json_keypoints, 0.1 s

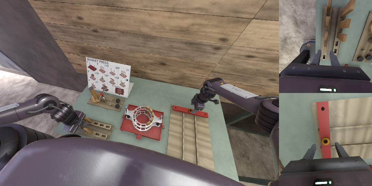R 576 -293 86, 0 0 -100, -100 -1 0, 66. L 216 409 159, 0 0 -100, 100 0 0, 30. Base. Camera 125 20 790, 56 15 -82, 26 -97 0
{"right": {"points": [576.5, -293.5, 205.6, 618.9, -292.9, 85.5, 533.2, -293.7, 85.8]}, "left": {"points": [216.2, 409.5, 279.3, 240.6, 409.4, 159.2, 190.9, 409.4, 159.4]}, "base": [0.0, 0.0, 0.000]}

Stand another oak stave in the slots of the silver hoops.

{"right": {"points": [576.4, -293.5, 205.7, 618.8, -292.8, 85.5, 533.1, -293.7, 85.8]}, "left": {"points": [214.2, 409.6, 259.9, 239.3, 409.7, 140.0, 189.6, 409.7, 139.8]}}
